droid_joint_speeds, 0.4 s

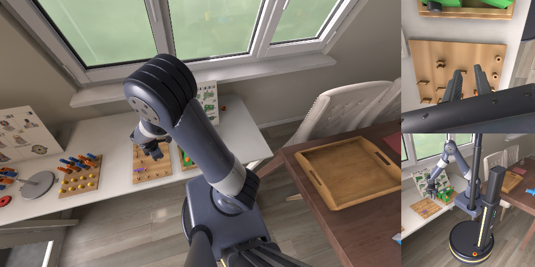R joints -49 40 102 -7 37 124, 335 288 853, 7 -4 -100, -94 -35 -5, 24. Torso joints 507. Base. Head -13 58. Camera 8 139 1519, 52 -12 -85, -23 -97 0

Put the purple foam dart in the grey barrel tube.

[-0.31, 0.31, -0.43, 0.25, 0.14, 0.76, 0.78, 0.000, 0.000, 0.000, 0.000, 0.00, 0.00]
